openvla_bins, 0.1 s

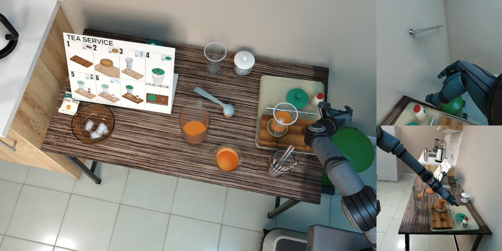R 529 -67 1256, 13 -55 82, 99 15 -6, 32, tips 13 8 105, 13 69 106, 5 37 62. Base. Camera 1363, -1 -37 -93

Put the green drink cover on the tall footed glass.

123 121 134 130 125 115 80 128 131 127 128 127 128 128 128 127 128 128 128
